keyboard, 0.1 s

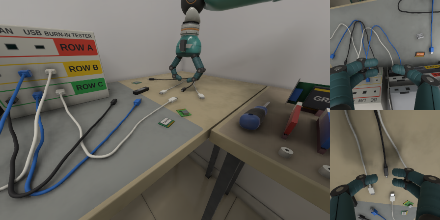R 75 107 425, -3 100 -7, 81 -1 -58, 28, tips 0 -23 130, 12 22 131, -12 22 131. L -296 -37 89, -4 100 8, -88 1 -48, 27, tips 0 23 130, 12 -21 131, -12 -21 130. Base. Head -37 29. Camera 142, 0 48 88, 100 0 0

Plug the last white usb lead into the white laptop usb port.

R> a11 r3 s3 q1 x1
